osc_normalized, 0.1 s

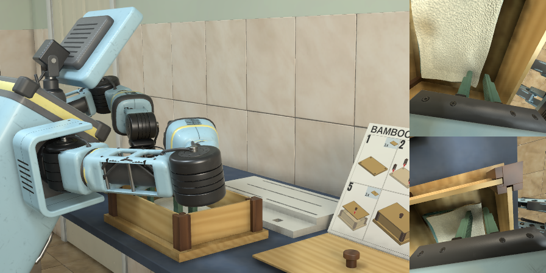R 349 -294 62, -1 -1 -100, -100 0 1, 25. L 351 -90 59, 1 0 -100, -100 0 -1, 25. Base. Camera -398 -1457 503, 56 81 -17, 82 -57 -2

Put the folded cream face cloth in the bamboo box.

[-0.001, 0.001, 0.012, 0.000, 0.000, 0.000, 0.54, -0.001, -0.002, 0.012, 0.000, 0.000, 0.000, 0.54, 0.000, 0.000, 0.000]
